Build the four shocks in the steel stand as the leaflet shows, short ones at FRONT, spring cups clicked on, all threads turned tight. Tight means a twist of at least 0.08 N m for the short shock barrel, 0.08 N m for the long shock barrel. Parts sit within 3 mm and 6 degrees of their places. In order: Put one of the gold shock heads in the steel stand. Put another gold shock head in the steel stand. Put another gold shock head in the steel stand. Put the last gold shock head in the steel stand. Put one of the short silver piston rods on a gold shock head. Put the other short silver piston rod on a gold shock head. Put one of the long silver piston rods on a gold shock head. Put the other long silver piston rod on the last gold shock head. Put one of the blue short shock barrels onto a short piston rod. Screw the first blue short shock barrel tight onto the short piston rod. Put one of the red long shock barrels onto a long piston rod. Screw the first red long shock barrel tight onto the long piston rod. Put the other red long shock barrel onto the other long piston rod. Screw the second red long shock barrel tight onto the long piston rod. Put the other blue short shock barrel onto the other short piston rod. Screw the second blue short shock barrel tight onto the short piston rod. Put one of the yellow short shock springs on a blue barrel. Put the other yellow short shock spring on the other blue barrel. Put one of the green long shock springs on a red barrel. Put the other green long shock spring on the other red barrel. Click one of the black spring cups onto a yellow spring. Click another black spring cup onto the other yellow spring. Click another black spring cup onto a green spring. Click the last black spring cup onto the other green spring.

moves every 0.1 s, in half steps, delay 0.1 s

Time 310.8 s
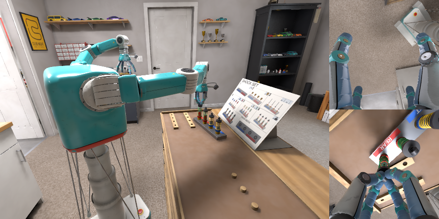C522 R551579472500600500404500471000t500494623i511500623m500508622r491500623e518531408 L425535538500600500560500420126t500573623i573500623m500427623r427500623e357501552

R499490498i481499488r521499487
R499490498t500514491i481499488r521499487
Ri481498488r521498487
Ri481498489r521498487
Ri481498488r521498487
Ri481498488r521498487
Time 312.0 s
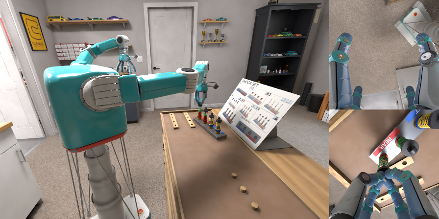C522 R551579472500600500404500471000t500494623i511500623m500508622r491500623e519531408 L425535538500600500560500420126t500573623i573500623m500427623r427500623e357501552

R499502498i481498488r521498487
R497502499i481498488r521498486
Ri481498488r521498486
Ri481498488r521498486
Ri481498488r521498486
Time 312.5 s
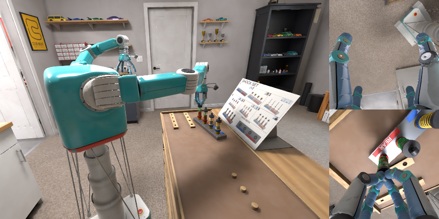C522 R551580472500600500404500471000t500494623i511500623m500508622r491500623e519531408 L425535538500600500560500420126t500573623i573500623m500427623r427500623e357501552

Ri481498488r521498487
R499498498i481498488r521498487
R499504498i481498488r521498486
R499512498i481498488r521498486
R497516499i481498488r521498486
R497520499i481498488r521498486
R499520498i481498488m500483490r521498487
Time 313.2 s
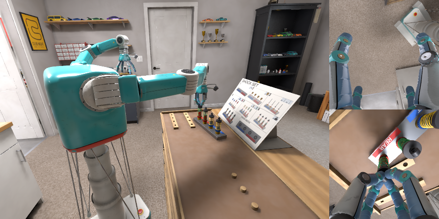C522 R551581472500600500404500471000t500494623i511500623m500508622r491500623e519532408 L425535538500600500560500420126t500573623i573500623m500427623r427500623e357501552

Ri481498488r521498487
R502506499i481498488r521498486
R502494499i480500488m500482489r521500487
R499494498
R499494498
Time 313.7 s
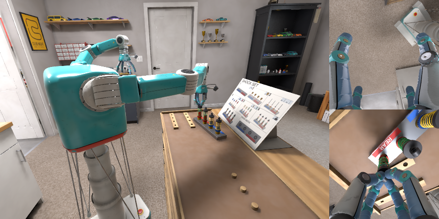C522 R551581472500600499404500471000t500494623i511500623m500508622r491500623e518532408 L425535538500600500560500420126t500573623i573500623m500427623r427500623e357501552

hold
hold
R498496501t500510494i485500491m500485491r516500490
R497494499t500503498i495500497m500495497r506500497
R497492499t500499500i501500500m500501500r499500500
